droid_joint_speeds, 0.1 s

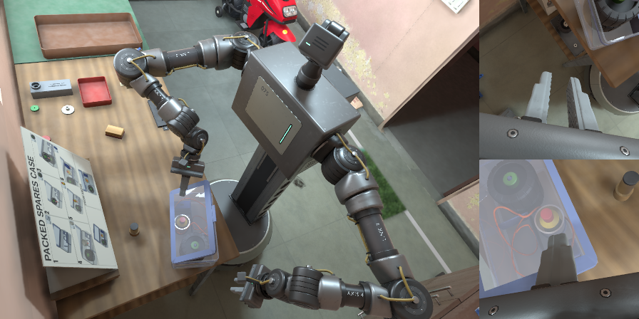R joints 82 20 -108 131 -49 -51 -49, 416 -12 153, 41 49 -77, 78 -63 1, 0. L joints 89 73 -101 123 -56 -3 -102, 437 353 174, 21 -35 -91, -86 -51 0, 20. Torso joints 784. Base. Camera 761 367 1169, -49 -32 -81, -78 57 26

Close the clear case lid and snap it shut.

[0.14, -0.81, -0.02, -0.29, -0.47, 0.45, 0.76, 1.00, 0.00, -0.01, 0.00, 0.01, 0.00, -0.01, 0.01, 0.82, 0.002, 0.000, 0.000, 0.00]
